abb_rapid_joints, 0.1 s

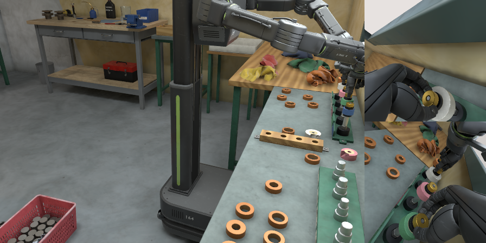R joints 77 19 -93 53 118 -57 -65, 611 -54 140, 0 -1 -100, 7 100 -1, 19, tips 12 24 104, 20 55 105, 5 55 105, -8 34 55, -18 33 49. L joints 94 12 -125 72 73 -79 128, 609 144 139, 0 0 -100, -47 -88 0, 19, tips 13 -23 104, 20 -56 106, 5 -54 105, -8 -34 54, -18 -33 49. Torso joints 776. Base. Camera 442 -1351 563, -35 83 -43, 92 39 0
T_ROB_R: MoveAbsJ [77.4,19.5,-93.2,52.8,118.3,-56.9,-65.5], vmax, fine, tool0;
T_ROB_R: g_MoveTo 18.9;
T_ROB_R: Set_thumb [12.5,23.7,104.0];
T_ROB_R: Set_index [19.6,55.2,104.8];
T_ROB_R: Set_middle [5.1,55.3,104.9];
T_ROB_R: Set_ring [-8.3,33.8,54.5];
T_ROB_R: Set_little [-18.0,32.9,49.1];
T_ROB_L: MoveAbsJ [94.2,12.4,-125.4,71.9,72.9,-78.9,128.0], vmax, fine, tool0;
T_ROB_L: g_MoveTo 19.0;
T_ROB_L: Set_thumb [13.1,-23.4,104.0];
T_ROB_L: Set_index [19.9,-56.2,105.5];
T_ROB_L: Set_middle [5.1,-53.8,104.9];
T_ROB_L: Set_ring [-8.3,-33.9,54.4];
T_ROB_L: Set_little [-17.9,-32.6,49.3];
Set_torso [775.7];
Set_base [0.0,0.0,0.0];

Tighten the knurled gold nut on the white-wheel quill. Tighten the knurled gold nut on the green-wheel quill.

T_ROB_R: MoveAbsJ [82.8,25.8,-104.8,70.2,105.3,-36.1,-26.1], vmax, fine, tool0;
T_ROB_R: g_MoveTo 2.7;
T_ROB_R: Set_thumb [15.5,49.7,94.0];
T_ROB_R: Set_index [18.5,42.9,100.2];
T_ROB_R: Set_middle [4.2,42.7,99.2];
T_ROB_R: Set_ring [-8.3,33.8,52.5];
T_ROB_R: Set_little [-17.0,32.9,48.0];
T_ROB_L: MoveAbsJ [97.4,19.0,-129.0,83.7,61.6,-64.8,115.4], vmax, fine, tool0;
T_ROB_L: g_MoveTo 2.7;
T_ROB_L: Set_thumb [15.1,-44.3,96.0];
T_ROB_L: Set_index [18.0,-43.6,100.6];
T_ROB_L: Set_middle [5.1,-43.8,100.9];
T_ROB_L: Set_ring [-8.3,-33.9,53.1];
T_ROB_L: Set_little [-16.8,-32.6,47.6];
Set_torso [779.6];
Set_base [0.1,0.0,0.0];
